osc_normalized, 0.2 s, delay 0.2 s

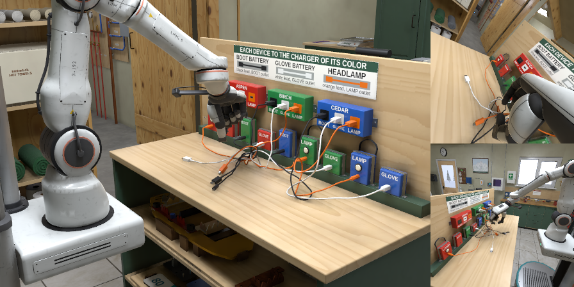R 582 98 120, 19 1 -98, 68 72 14, 12, tips 24 43 154, 25 91 157, 9 62 105, -14 57 93, -31 55 85. Base. Camera -312 -1111 570, 55 78 -30, 81 -58 -2

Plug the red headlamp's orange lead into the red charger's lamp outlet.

[-0.001, 0.010, -0.068, -0.027, 0.031, 0.229, 0.82, 0.000, 0.000, 0.000, 0.000, 0.000, 0.000, 0.000, 0.000, 0.000, 0.000, 0.000, 0.000, 0.000, 0.000, 0.000, 0.000, 0.000, 0.000]
